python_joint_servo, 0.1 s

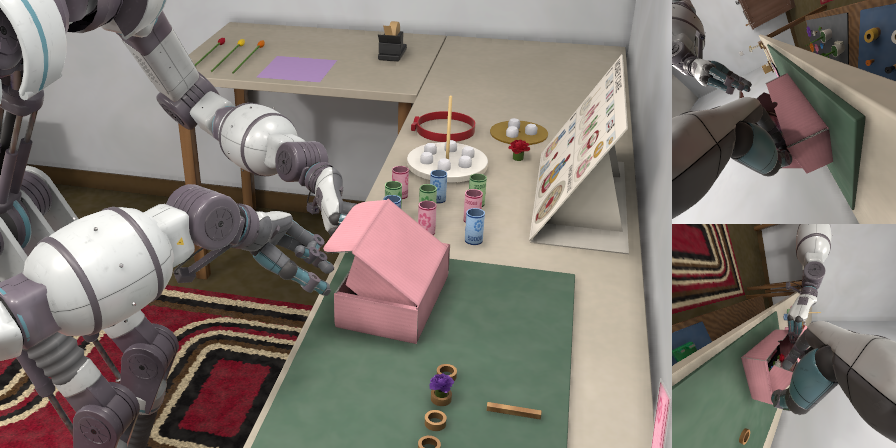R joints 41 62 -44 135 48 -37 -55, 546 -121 145, 75 11 -65, -17 98 -3, 26, tips 21 26 153, 22 90 155, 9 55 93. L joints 15 42 -25 122 48 -11 -99, 606 124 97, 98 -7 -16, 7 100 0, 0, tips 23 -51 152, 25 -68 154, 9 -56 79. Torso joints 482. Base. Camera 872 -1222 900, -23 84 -50, 97 25 -2
right.servo_j([0.717, 1.077, -0.768, 2.362, 0.832, -0.648, -0.964])
right.gripper.move(0.026)
right.move_thumb(0.021, 0.026, 0.153)
right.move_index(0.022, 0.090, 0.155)
right.move_middle(0.009, 0.055, 0.093)
left.servo_j([0.267, 0.728, -0.443, 2.135, 0.830, -0.192, -1.729])
left.gripper.move(0.000)
left.move_thumb(0.023, -0.051, 0.152)
left.move_index(0.025, -0.068, 0.154)
left.move_middle(0.009, -0.056, 0.079)
torso.move(0.482)
base.move(0.000, 0.000, 0.000)

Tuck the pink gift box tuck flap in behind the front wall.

right.servo_j([0.890, 1.069, -0.806, 2.307, 1.183, -0.771, -1.124])
right.move_thumb(0.022, 0.027, 0.153)
left.servo_j([0.269, 0.724, -0.440, 2.136, 0.829, -0.205, -1.725])
left.move_thumb(0.024, -0.080, 0.139)
left.move_index(0.031, -0.037, 0.138)
